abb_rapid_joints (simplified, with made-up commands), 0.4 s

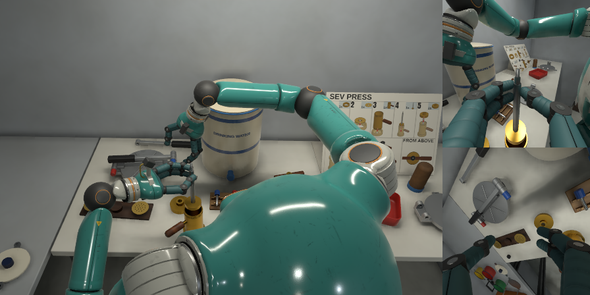R joints 87 43 -61 96 78 -75 -138, 533 -10 192, 24 32 -92, -84 -40 -36, 68, tips 0 -43 145, 12 42 147, -12 42 147. L joints 27 32 -6 124 -79 69 -134, 360 34 251, 1 -99 -17, -100 -1 -3, 7, tips 0 14 145, 12 -11 146, -12 -10 146. Torso joints 469. Base. Camera -262 311 906, 66 -40 -64, -51 -86 1
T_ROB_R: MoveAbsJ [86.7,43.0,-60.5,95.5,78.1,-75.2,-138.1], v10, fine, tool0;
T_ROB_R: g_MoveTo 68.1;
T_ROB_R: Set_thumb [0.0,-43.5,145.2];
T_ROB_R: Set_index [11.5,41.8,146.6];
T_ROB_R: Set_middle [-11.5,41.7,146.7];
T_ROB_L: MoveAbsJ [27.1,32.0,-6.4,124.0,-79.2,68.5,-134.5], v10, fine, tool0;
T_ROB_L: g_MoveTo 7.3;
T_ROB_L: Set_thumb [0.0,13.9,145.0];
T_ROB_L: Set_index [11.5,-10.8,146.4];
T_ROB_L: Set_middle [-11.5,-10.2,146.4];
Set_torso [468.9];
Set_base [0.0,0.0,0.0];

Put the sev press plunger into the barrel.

T_ROB_R: MoveAbsJ [86.5,43.0,-60.6,95.5,78.0,-75.1,-138.1], v10, fine, tool0;
T_ROB_R: g_MoveTo 68.5;
T_ROB_R: Set_thumb [0.0,-43.3,145.2];
T_ROB_R: Set_index [11.5,42.5,146.5];
T_ROB_L: MoveAbsJ [28.5,33.6,-3.4,119.3,-74.9,71.1,-137.5], v100, fine, tool0;
T_ROB_L: g_MoveTo 0.0;
T_ROB_L: Set_thumb [0.0,0.0,138.9];
T_ROB_L: Set_index [11.5,0.9,141.5];
T_ROB_L: Set_middle [-11.5,0.0,142.3];
Set_base [-0.1,0.2,0.0];
